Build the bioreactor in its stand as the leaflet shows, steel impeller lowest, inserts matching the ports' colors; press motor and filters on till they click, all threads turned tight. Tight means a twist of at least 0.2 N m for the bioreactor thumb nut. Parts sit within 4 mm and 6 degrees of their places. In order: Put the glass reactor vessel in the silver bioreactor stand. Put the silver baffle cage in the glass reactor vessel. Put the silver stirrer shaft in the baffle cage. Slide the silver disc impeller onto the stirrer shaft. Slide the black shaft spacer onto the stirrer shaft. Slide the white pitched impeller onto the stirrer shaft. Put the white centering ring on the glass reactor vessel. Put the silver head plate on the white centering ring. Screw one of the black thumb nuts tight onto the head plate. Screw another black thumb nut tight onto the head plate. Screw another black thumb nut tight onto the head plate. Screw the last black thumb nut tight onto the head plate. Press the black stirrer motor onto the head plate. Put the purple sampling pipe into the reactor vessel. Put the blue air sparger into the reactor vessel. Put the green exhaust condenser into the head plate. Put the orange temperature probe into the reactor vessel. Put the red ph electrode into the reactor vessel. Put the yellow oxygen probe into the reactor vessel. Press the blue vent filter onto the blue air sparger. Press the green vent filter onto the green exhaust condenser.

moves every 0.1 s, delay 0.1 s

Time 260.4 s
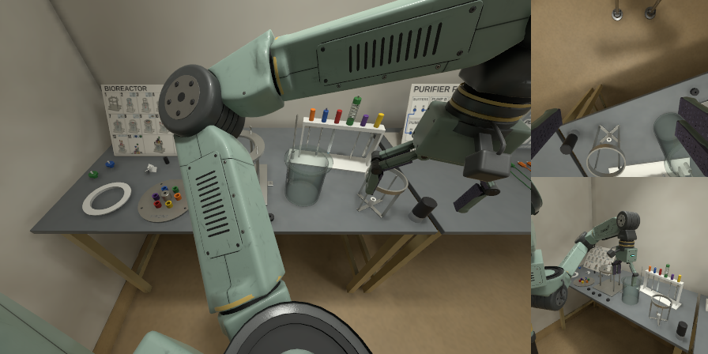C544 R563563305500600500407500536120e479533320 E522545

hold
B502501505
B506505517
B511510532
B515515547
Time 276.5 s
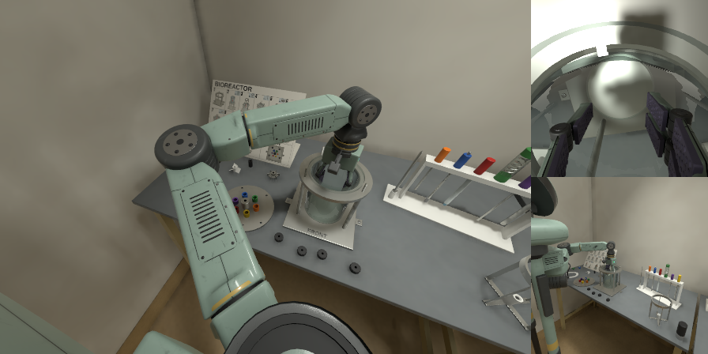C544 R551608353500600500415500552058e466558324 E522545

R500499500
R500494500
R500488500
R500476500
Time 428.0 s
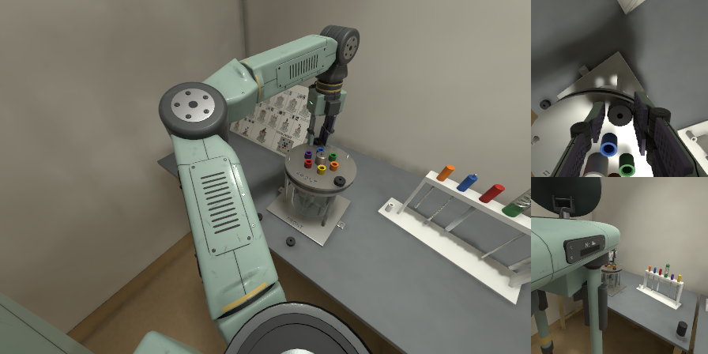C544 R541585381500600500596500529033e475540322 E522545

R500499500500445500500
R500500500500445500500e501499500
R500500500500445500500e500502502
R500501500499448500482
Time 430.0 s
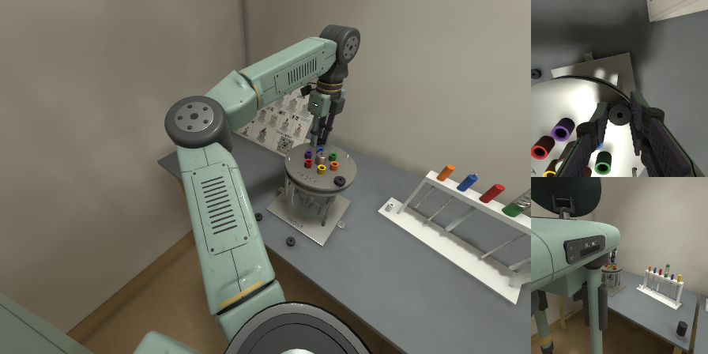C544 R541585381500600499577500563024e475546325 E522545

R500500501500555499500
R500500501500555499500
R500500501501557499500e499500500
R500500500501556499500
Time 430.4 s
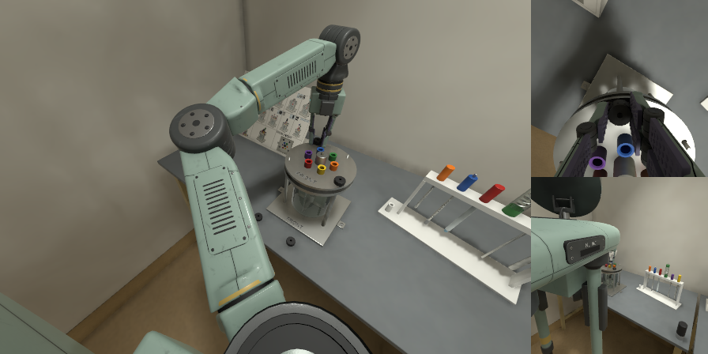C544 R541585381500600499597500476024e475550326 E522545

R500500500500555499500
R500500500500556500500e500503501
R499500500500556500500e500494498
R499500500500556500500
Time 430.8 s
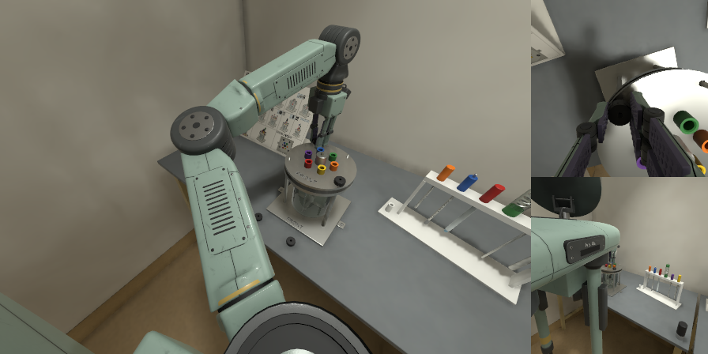C544 R542585381500600500547500412024e475551326 E522545

R499500500500557500500
R499500500500556500500e499499499
R499500500500556500500e499495498
R499500501500556500500
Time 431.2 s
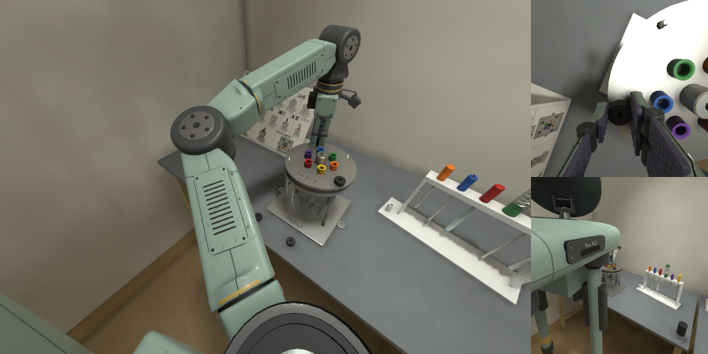C544 R542585381500600500466500406024e475550326 E522545

R499500501500555499500
R499500501500555499500e499497498
R499500501501556500500
R499500501501555500500
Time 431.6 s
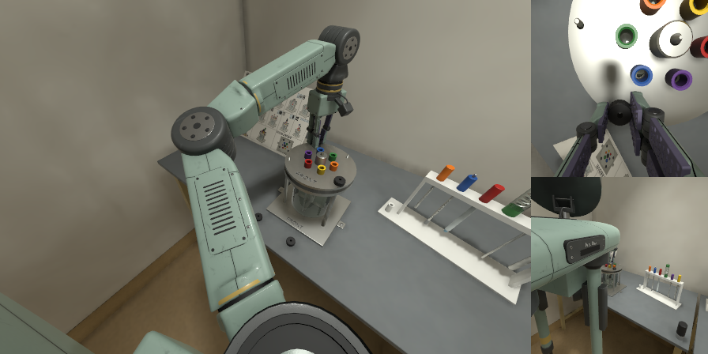C544 R542585381500600499407500463024e475550326 E522545

R499500501501555499500
R499500501501552499510
R499500501500533500509
R499500501500515500500
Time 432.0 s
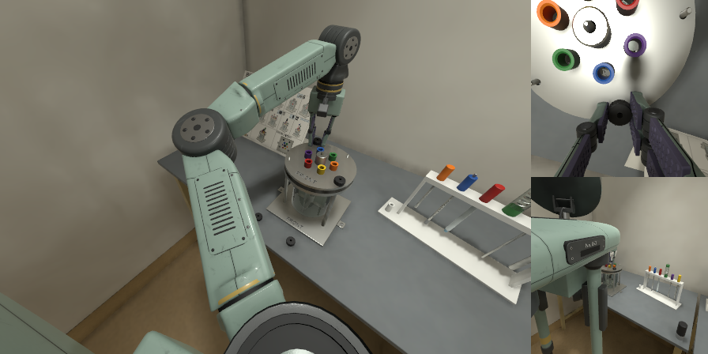C544 R541585381500600500409500542025e475552327 E522545

hold
hold
hold
hold
R500500500500477500500
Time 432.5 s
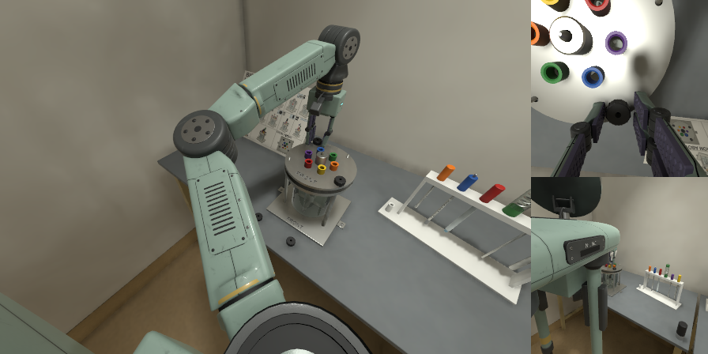C544 R541585381500600500415500553033e475553327 E522545

R500500500500454500500
R500500500500445500500
R500499500500445500500e499489496
R500500500500445500500
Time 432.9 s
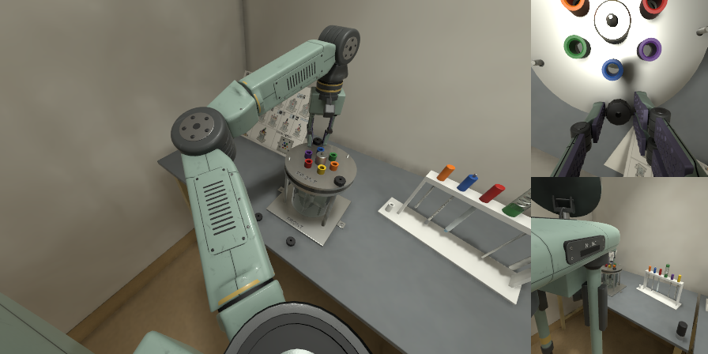C544 R541585381500600500400500501033e475551326 E522545

R500500500500445500500
R500500500500444500500
R500499500500444500500
R500500500500445500500
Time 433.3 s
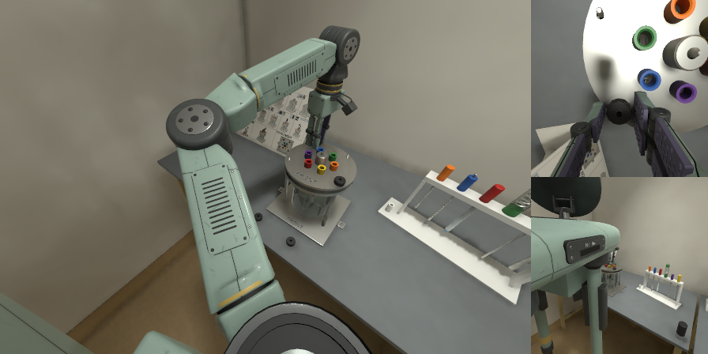C544 R541586381500600500432500427033e474546325 E522545

R500500500500445499500
R500500500500444500500e501486494
R500500500500445500500
R500499500500444500500e501495498
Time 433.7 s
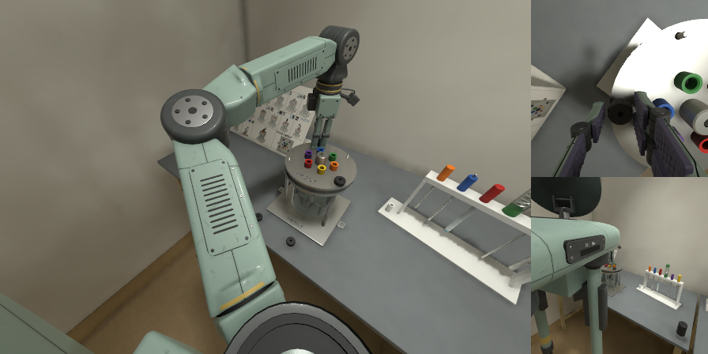C544 R541586381500600500508500400033e475541323 E522545

R500500500500445500500
R500500500500445500500e499503501
R500500500500444500500e499504502
R500500500499444500500
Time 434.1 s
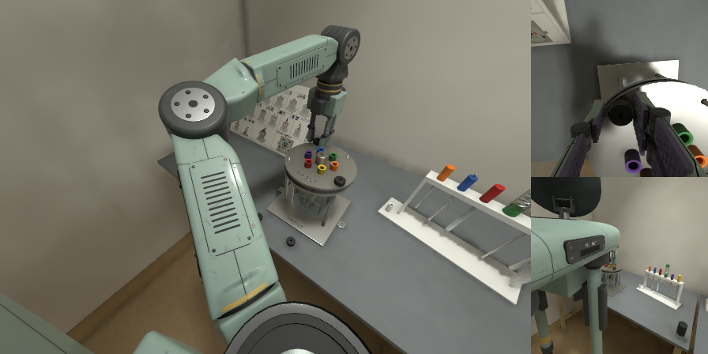C544 R541585381500600500580500439033e475540322 E522545

R500500500500444500500e500500500
R500500500500444500500
R500501500500445500500e500498499
R500499500500445500500e500502501
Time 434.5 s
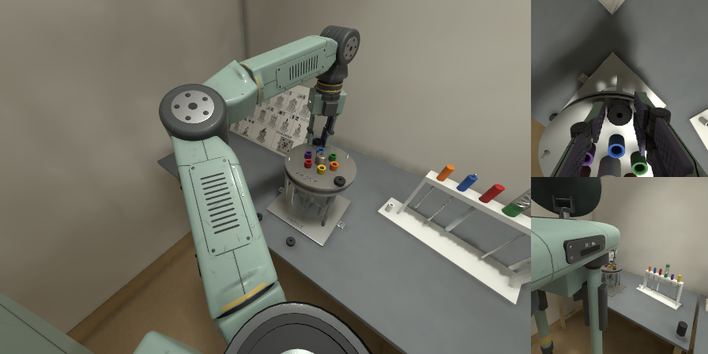C544 R541586381500600500598500519033e475540322 E522545

R500500500500445500500
R500500500499444500500e500503501
R500499500499444500500e500503501
R500501500500445500500
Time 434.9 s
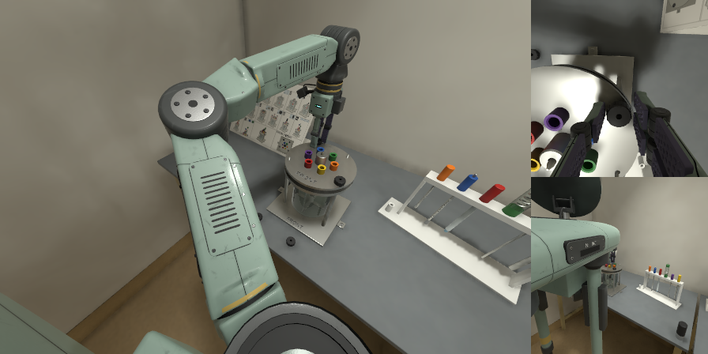C544 R541585381500600500552500586033e475540322 E522545

R500500500500448500482
R500499499500466500500
R500500500500486500500
hold
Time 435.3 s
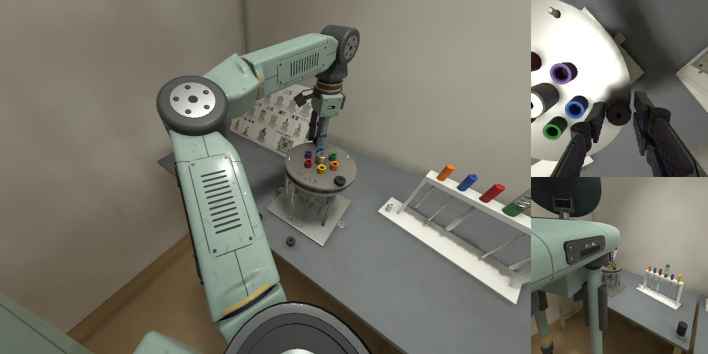C544 R541585381501600500487500599033e475537320 E522545

hold
hold
hold
hold
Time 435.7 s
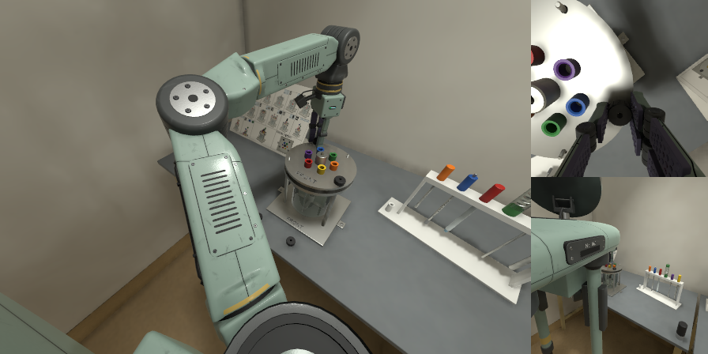C544 R541585381501600500481500598025e475536320 E522545

hold
R500500501500523500500
R500500501500546500500
R500500501501555500500
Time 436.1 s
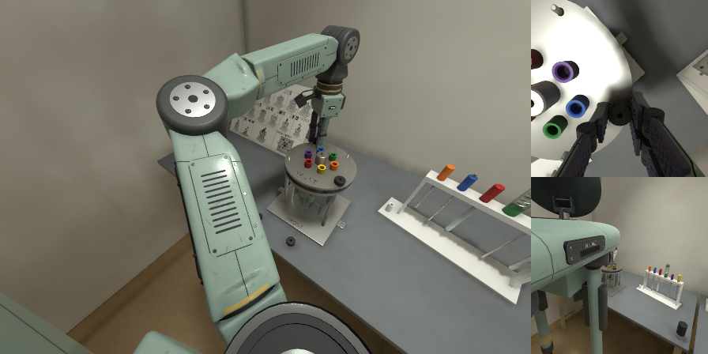C544 R541585381501600500485500599024e475537321 E522545

R500500501501556500500
R500500501500556500500
R500500501500556499500
R500500501501555499500
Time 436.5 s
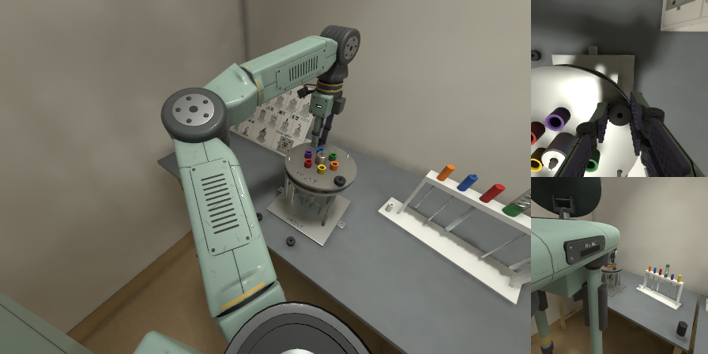C544 R541585381500600499570500571024e475542323 E522545

R500500501501555499500
R500500501501556499500
R500500501500555499500
R500500501500555499500
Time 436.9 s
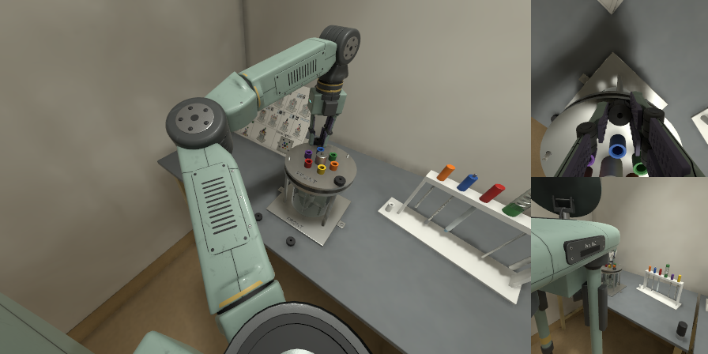C544 R541586381500600500600500496024e474547325 E522545

R500500501500555499500
R500500500500556499500e499500500
R500500500500556499500
R499500500500556499500
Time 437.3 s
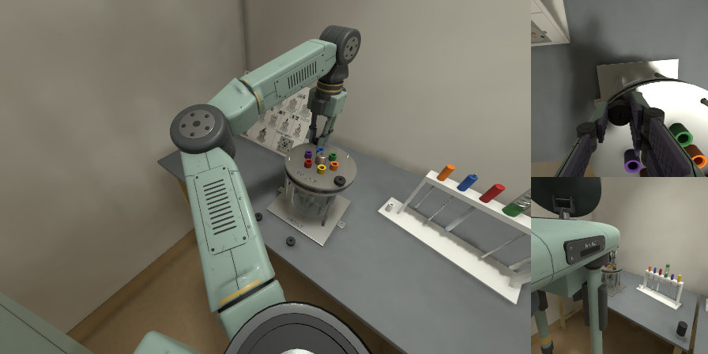C544 R541586381500600500565500424024e475549326 E522545

R499500500500554499500e499501500
R499500500500554500500e499495498
R499500500500556500500
R499500500500556500500
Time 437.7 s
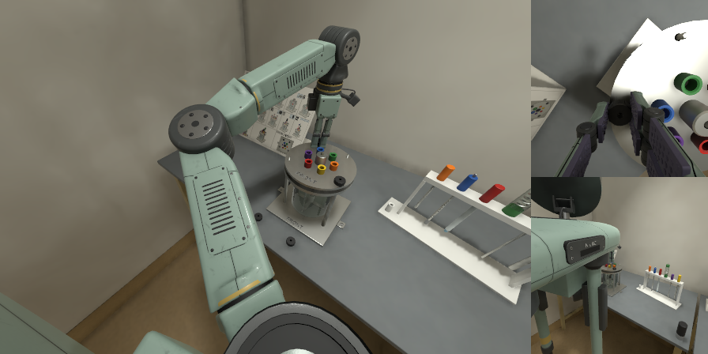C544 R542586381500600500487500401024e474550326 E522545

R499500500500555500500e500497499
R499500501500556500500
R499500501500555500500
R499500501501556499500e499502500
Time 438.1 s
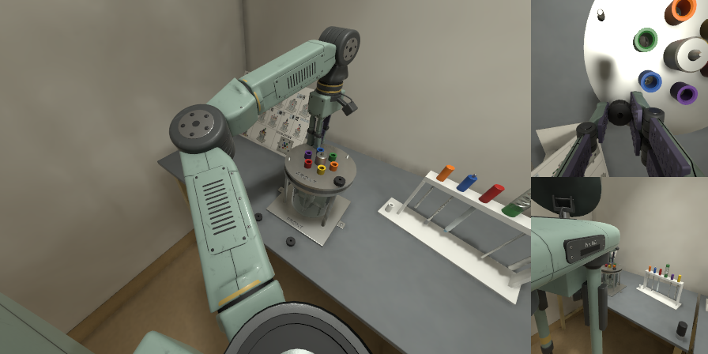C544 R542586381500600499418500443024e474550326 E522545

R499500501501555499500e498494497
R499500501501555500500
R499500501500552500510
R499500501500533500509
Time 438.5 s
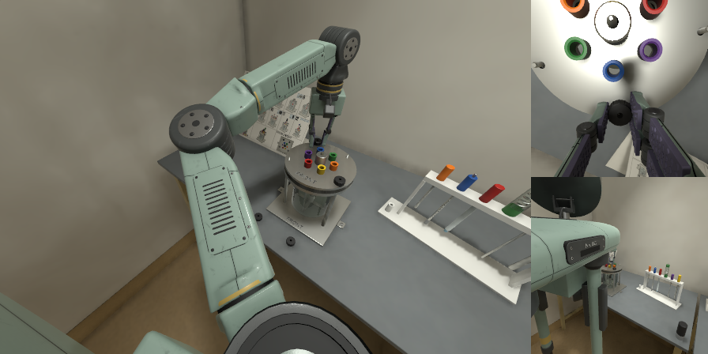C544 R542586381500600500403500524024e474550326 E522545

R499500500501514500500
R500499500501504500500
hold
hold
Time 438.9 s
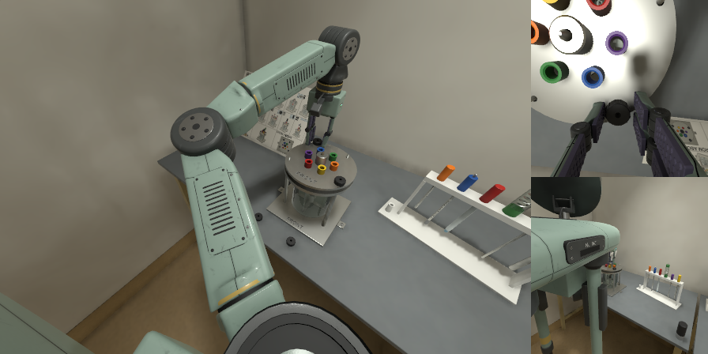C544 R541586381500600500415500553033e474551327 E522545

hold
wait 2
R500500500500477500500
R500500500500453500500
R500500500500446500500
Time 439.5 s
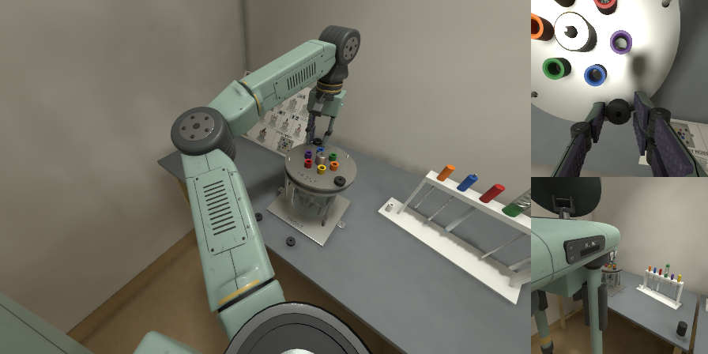C544 R541586381500600500408500540033e475551326 E522545

R500500500500446499500
R500500500500445499500e499488495
R500501500499444500500
R500500500499444500500
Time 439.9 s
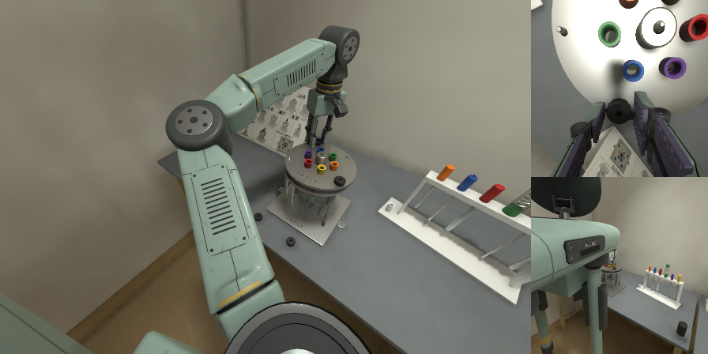C544 R541586381500600500408501460033e474547325 E522545

R500500500500445500500
R500499500500445500500
R500499500500444500500
R500500500500444500500e500494497
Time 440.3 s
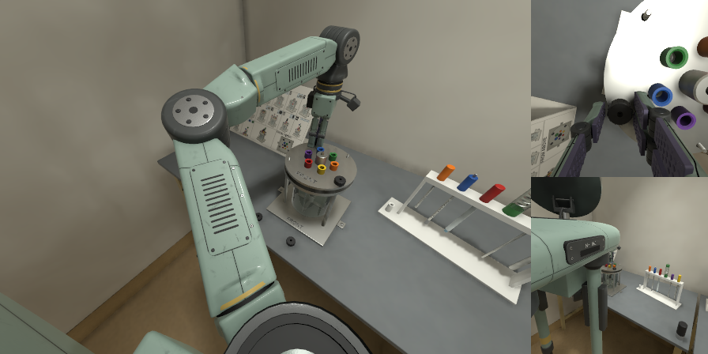C544 R541586381500600500469500405033e475542323 E522545

R500500500500445500500e499499499
R500500500500444500500
R500500500500445500500e499502501
R500500500500444500500
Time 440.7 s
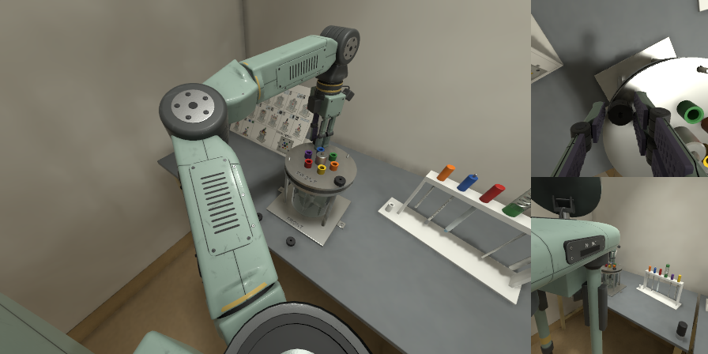C544 R541586381500600500540500408033e475539322 E522545

R500501500499444500500e500502501
R499500500500444500500e500502501
R500500500500444500500
R500500500500445500500e500502501
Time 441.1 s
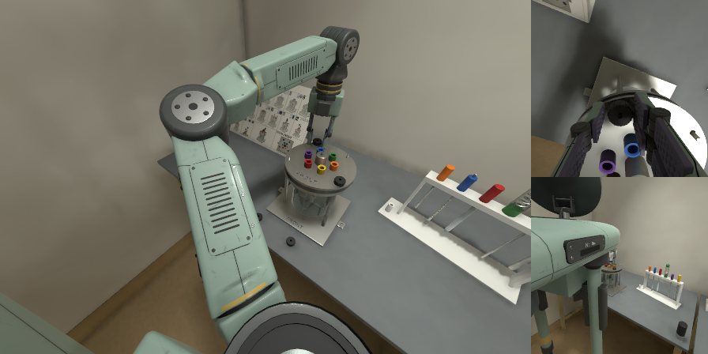C544 R541586381500600500598500479033e475540322 E522545

R500499500500444500500
R500500500499444500500e500501501
R500500500499444500500e500501501
R500501500500444500500
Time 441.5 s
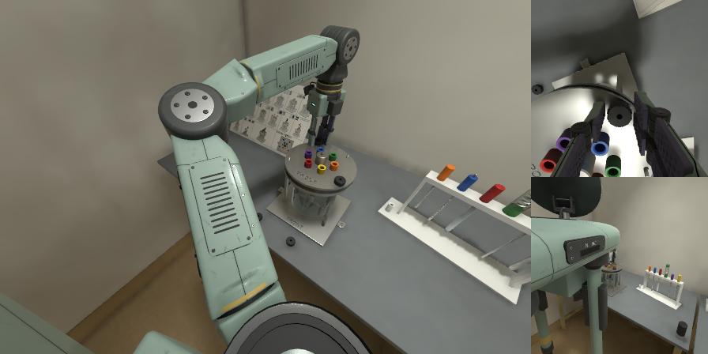C544 R541586381500600500582500558033e475540322 E522545

R500500500500445500500e500501500
R500499499500445500500
R500500500499448500482e501496498
R500500500499466500500
